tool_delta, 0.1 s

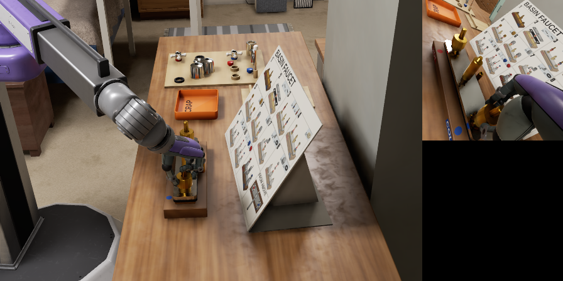R -91 737 1029, -1 100 0, 79 0 62, 29, tips 14 24 122, 24 67 123, 7 69 123, -8 30 75, -18 31 67. Camera 824, -2 53 85, 100 4 0

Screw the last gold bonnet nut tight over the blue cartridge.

R500499500501500555485t505531488i497481495m499483494r500499496l502500496
